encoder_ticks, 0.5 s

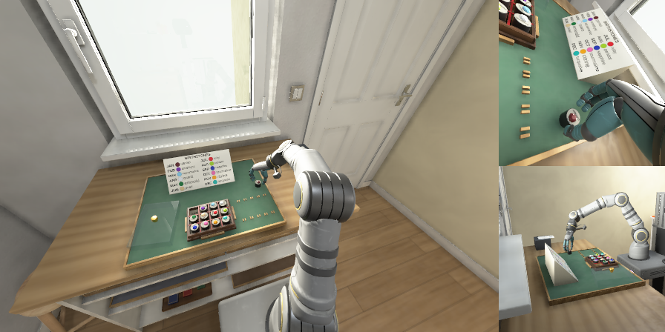R joints 24 22 5 93 41 55 -87, 529 -57 52, 2 2 -100, 70 71 3, 37, tips 13 14 105, 18 64 105, 3 64 106. Torso joints 385. Base. Camera 22 134 569, 75 -22 -63, -28 -96 0
2321,2299,2104,3103,2519,2672,1062,37,13,14,105,18,64,105,3,64,106,385,0,0,2048

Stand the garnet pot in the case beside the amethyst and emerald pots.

2323,2308,2107,3112,2526,2658,1048,21,13,23,105,18,56,105,3,55,106,385,0,0,2048
